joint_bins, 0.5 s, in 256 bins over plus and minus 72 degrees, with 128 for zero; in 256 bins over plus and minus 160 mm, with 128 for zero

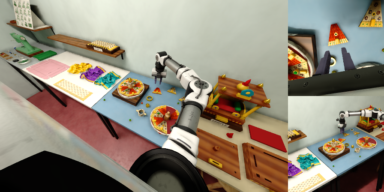R joints 11 93 -94 62 94 -87 -144, 853 227 922, 1 0 -100, 27 -96 0, 29. Torso joints 662. Base. Camera 240 37 1452, 59 31 -74, 47 -88 0

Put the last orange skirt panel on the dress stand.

129 120 124 128 123 136 129 67 127 128 128 128
